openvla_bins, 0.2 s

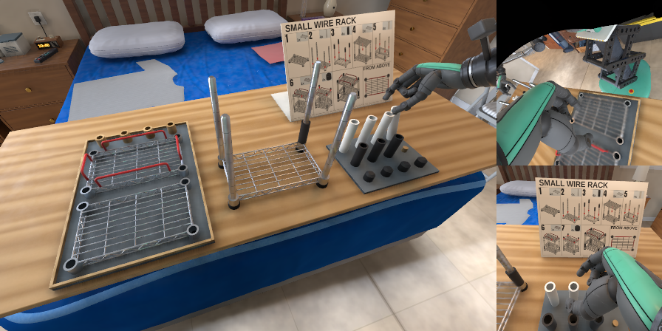R 352 -155 562, -54 55 64, 2 -75 66, 26, tips 15 18 125, 15 75 126, 6 44 74, -10 40 66, -21 39 59. L -398 -76 329, 2 68 74, -88 -33 33, 28, tips 15 -17 125, 15 -77 125, 6 -44 74, -10 -40 66, -21 -39 59. Base. Head 6 39. Camera 681, -1 -68 -73

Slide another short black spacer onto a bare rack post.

163 135 125 127 135 136 70 128 128 128 128 128 128 128 128 128 128 128 128 128 128 128 128 128 128 128 128 128 74 128 128 128 128 128 128 128 128 128 128 128 128 128 128 128 128 128 128 128 128
